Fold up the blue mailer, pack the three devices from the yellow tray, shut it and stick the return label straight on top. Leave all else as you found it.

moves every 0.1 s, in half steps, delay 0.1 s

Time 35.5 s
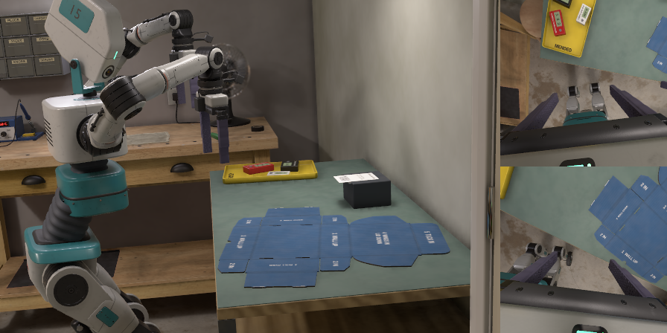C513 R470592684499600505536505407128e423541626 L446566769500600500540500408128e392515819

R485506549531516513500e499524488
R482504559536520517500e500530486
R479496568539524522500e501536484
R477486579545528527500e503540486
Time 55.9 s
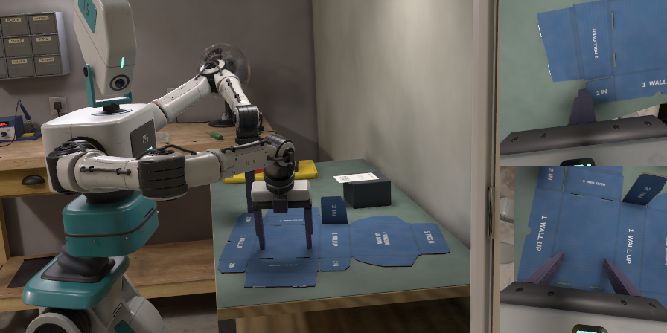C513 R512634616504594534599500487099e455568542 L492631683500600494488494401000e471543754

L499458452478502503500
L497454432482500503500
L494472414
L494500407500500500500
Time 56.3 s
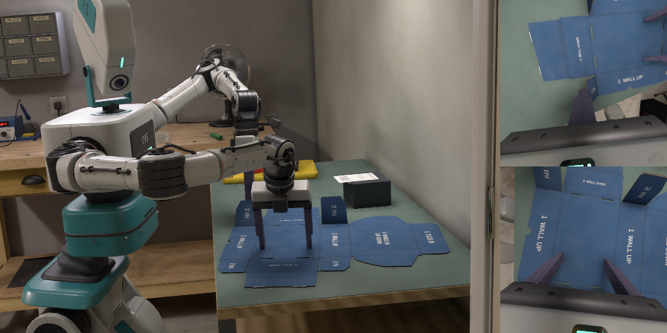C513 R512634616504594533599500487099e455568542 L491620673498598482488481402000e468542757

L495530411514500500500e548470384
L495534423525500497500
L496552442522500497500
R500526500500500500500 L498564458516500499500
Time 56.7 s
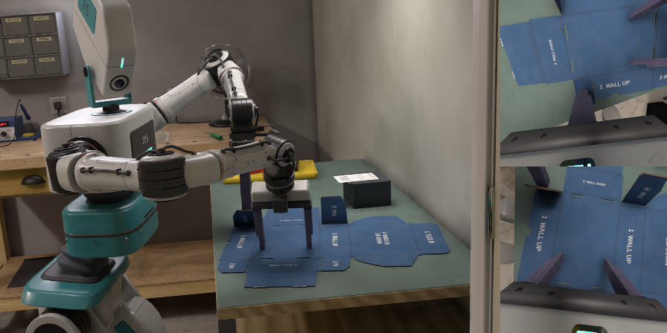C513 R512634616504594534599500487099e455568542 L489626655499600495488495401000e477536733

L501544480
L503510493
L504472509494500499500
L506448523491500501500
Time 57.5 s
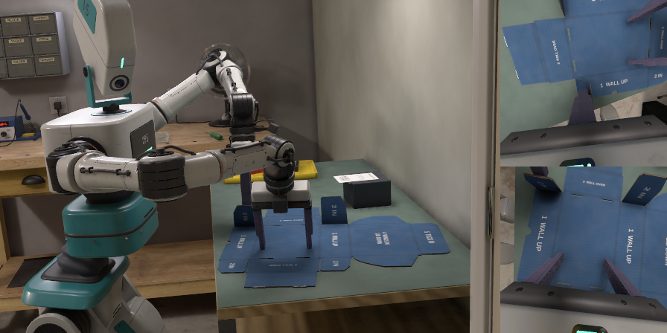C513 R512634616504594534599500487099e454569542 L489620660499599486488486402000e475536738

L503464515
hold
hold
hold
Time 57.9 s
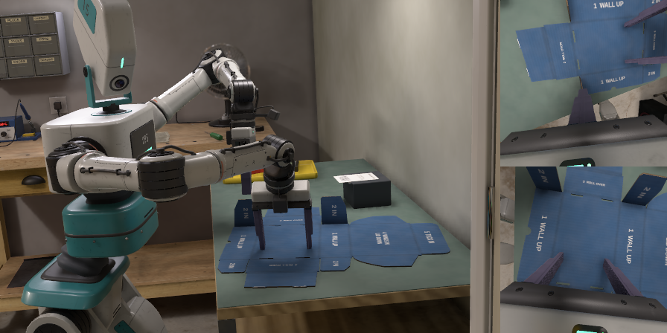C513 R512634616504594534599500487099e454569542 L490613663498599486488486402000e472535744

hold
hold
L506504498
hold
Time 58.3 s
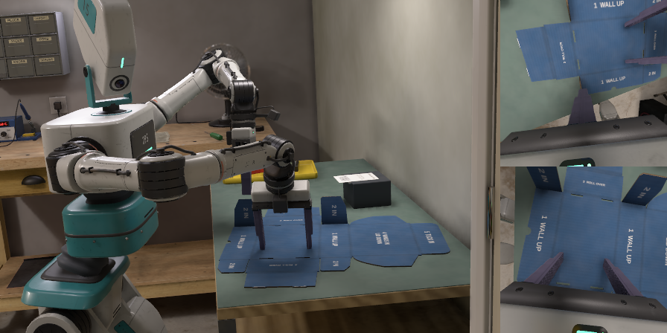C513 R512634616504594534599500488099e454569542 L490613663498599486488486402000e472535744

hold
L503502501
hold
R500518500500500500496 L506502498499504498513
R504478492498508501500e497478499 L519502489498524497500
R509436482496520505480 L530500480497542492526
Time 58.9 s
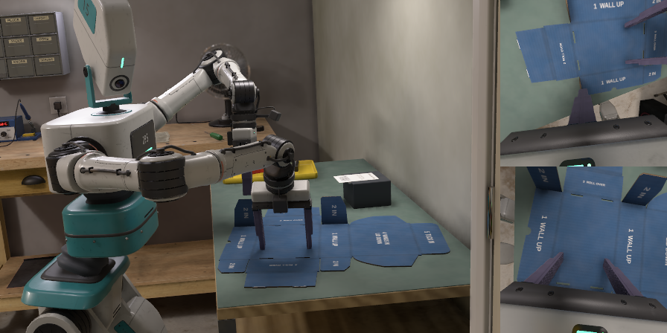C513 R512634616504594534599500488099e454569542 L490614663499599486487486402000e472535744

R521430464495538506500 L535498476496550491500e518514480
R527458447492554510485 L536500475496552491539e518514480
R532480441491560511500 L538502474496552491500e519518482
R534486440489562512484 L536500475494552492514e519520482
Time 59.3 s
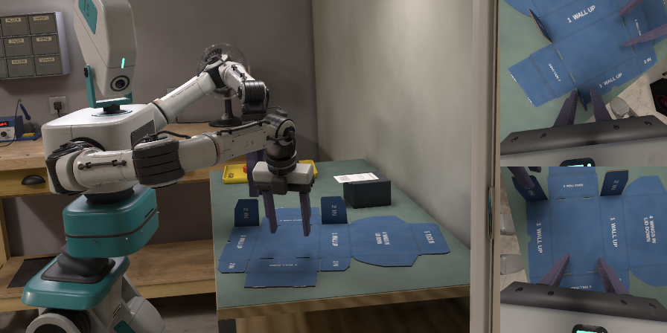C513 R515622609508596529592504461064e453561541 L498614658499599484452485413039e476539740

R532486441489562512500 L535502476493552490500
R531488440489562512485 L533506474494552487513
R531490440489562512500 L532510476494552487500
R532488441491562511485 L527514476492552488513
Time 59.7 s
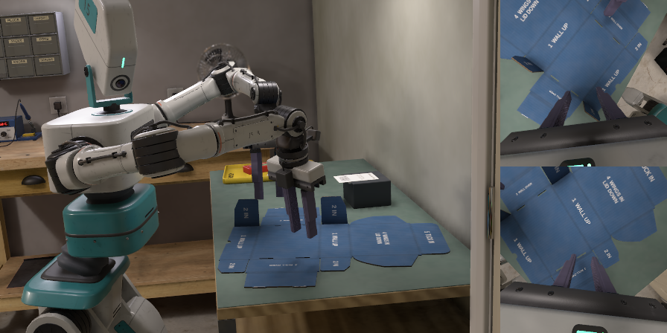C513 R522619595509598517563508422033e453557543 L505614652498598480421486440066e480544736

R532486441490560510500e514482524 L526520477489552488500e512526492
R531490442488560511482e516482530 L524524479488550486512
R531498442489562512500e522492536 L521528478488550486500
R530518445491558511500 L520536479488548486509
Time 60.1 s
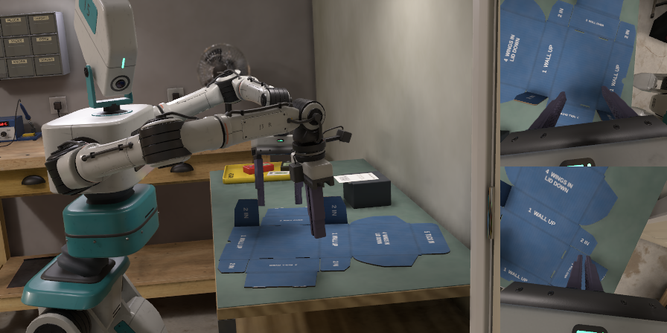C513 R529617582505600506519505402000e457553548 L511618647498596473403491476091e483550734

R521560464493538507500 L518552480489542488500
R510592486495518503500 L514562485490534490500
R504568495 L506542491494520495500
hold
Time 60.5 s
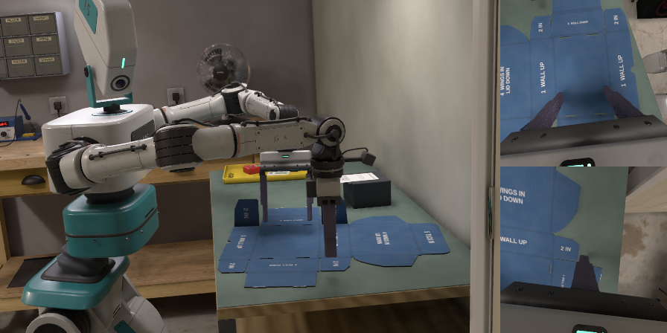C513 R533628573499600500488500401000e462559553 L515629642496594467400499509100e486560733

hold
L500498500
R501502502 L502502499
R499510503 L500514500
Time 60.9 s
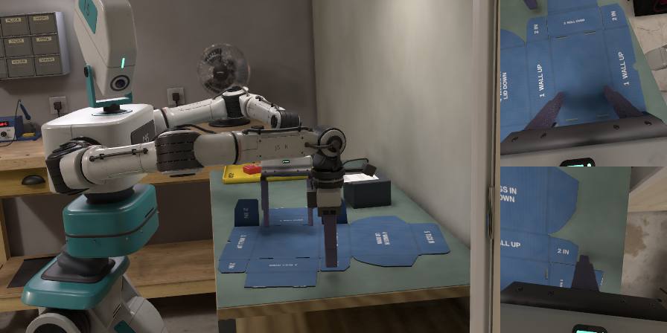C513 R533631573500600500488500401000e462560553 L515631642496594466401500512100e486561733

R501520504 L500526500
R501524504 L500532500
R500522507 L500530500
R500514510 L500528500
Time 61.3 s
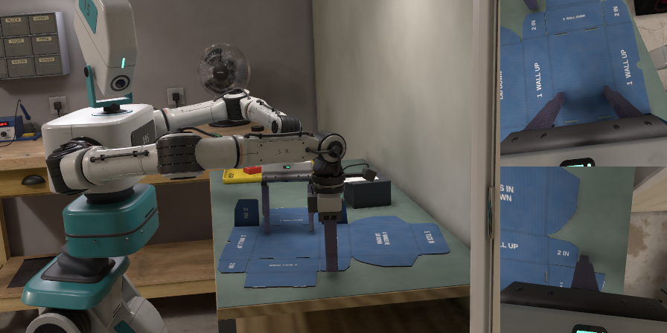C513 R534634574500600500488500401000e462562553 L515634642496594465401500512100e487563733

R505504514502500499500e505494507
R505486514509500499500
R506470515516500499500
R505462521520500498500
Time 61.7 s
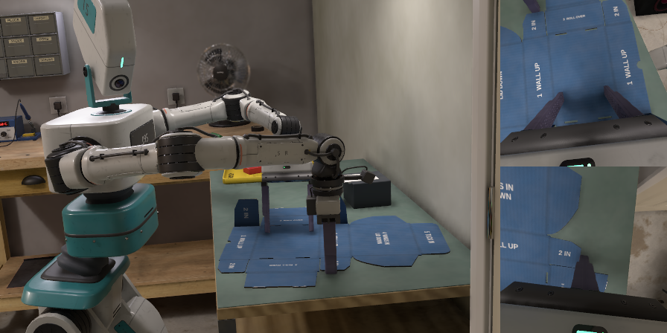C513 R533634575500600501488501401000e462561553 L515634642496594465401500512100e487564733

R506462530523500498500
R509458548522498497500
R511456568518498497500
R514472590
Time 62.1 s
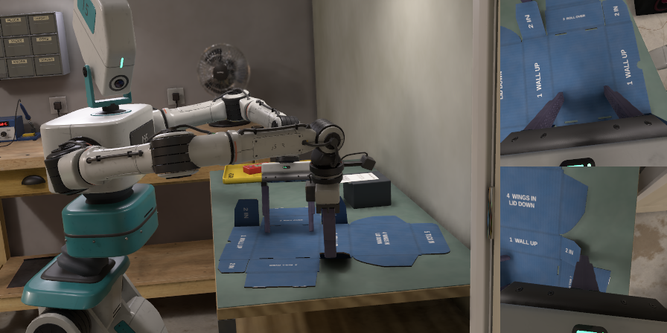C513 R534625579502599515487515402000e460560551 L515634642496594466401500512100e487564733

R514502597500498500500e526490548
R513532589485498503500
R511534572475500503500
R508554558475500503500
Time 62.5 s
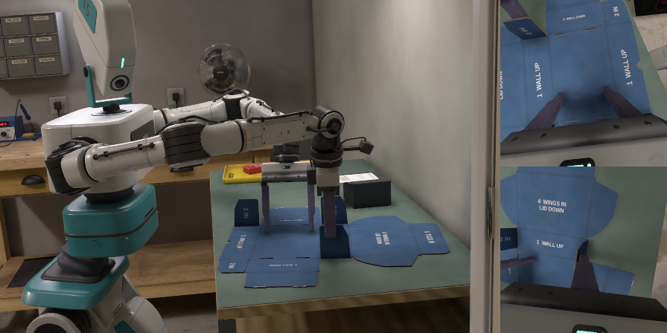C513 R536623598502599514488514402000e466558561 L515634642496594465401500512100e487564733

R507564541482500503500
R505544521
R503512505
R502474489504500499500
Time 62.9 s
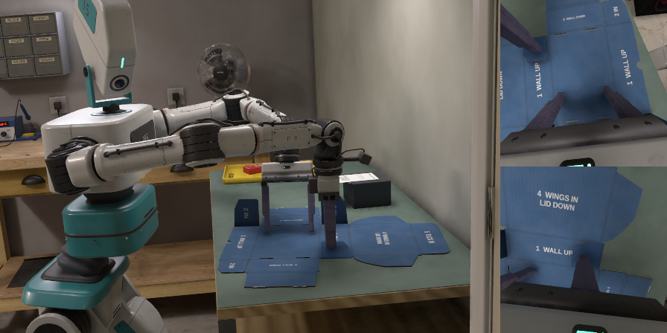C513 R537633608499600500488500401000e471561574 L515634642496594465401500512100e487564733

R500448476509500499500e486470469
R500444461518500497500
R494452453522500497500
R479454452514500500500
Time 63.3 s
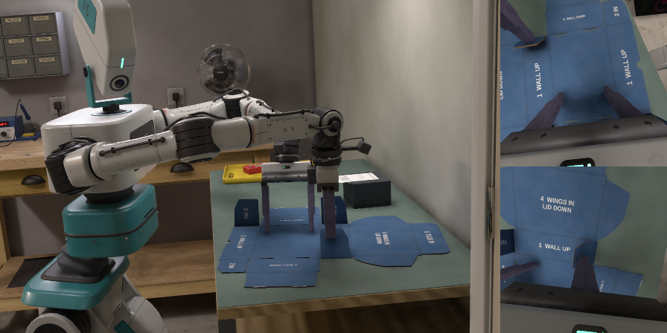C513 R537624603501600507488507401000e468557567 L515634642496594465401500512100e487564733

R458456456503500501500
R431482463495500503500
R411512467492500503500e446486425
R402526468492500503500e440490427
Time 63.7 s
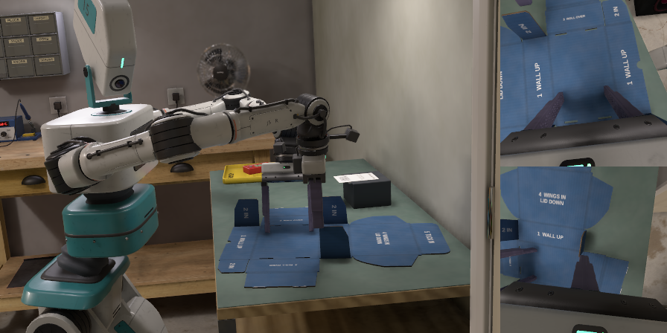C513 R527616593502599512488512401000e459553551 L515634642496594465401500512100e487564733

R401528469492500503500e439498433
R401528469493500505500e442506441
R404528469493500505500e440508444
R402528468492500503500e439508450
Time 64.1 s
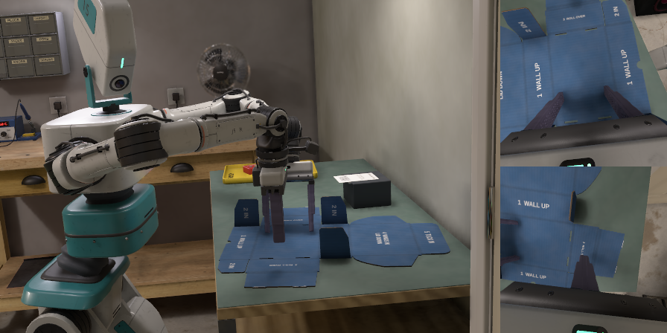C513 R504621587502600506488506401000e445553536 L515634642496594465401500512100e487564733

R405530471492500503500e440512456
R422548479495500503500e456522467
R445564487e475526481
R472552495498500504500
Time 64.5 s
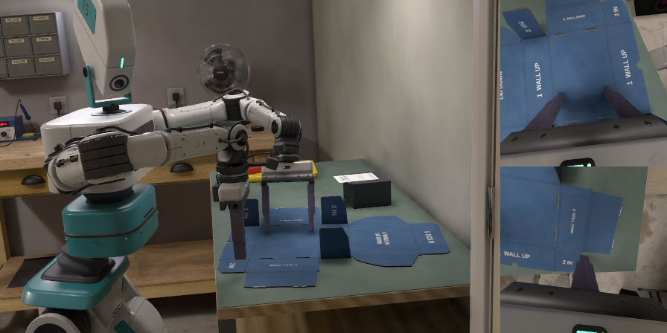C513 R484628582501600501488501401000e432556526 L515634642496594465401500512100e487564733

R493530500
R503512508
R504502512
R504486512507500500500
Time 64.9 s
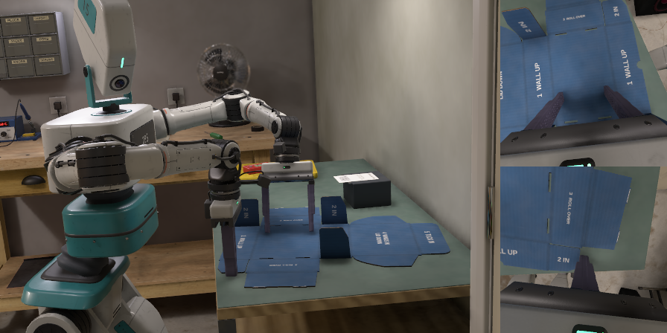C513 R480636582500600500488500401000e431558526 L515634642496594465401500512100e487564733

R503470515518500497500
R505462521522498497500
R507462527523498498500
R507458546523500498500
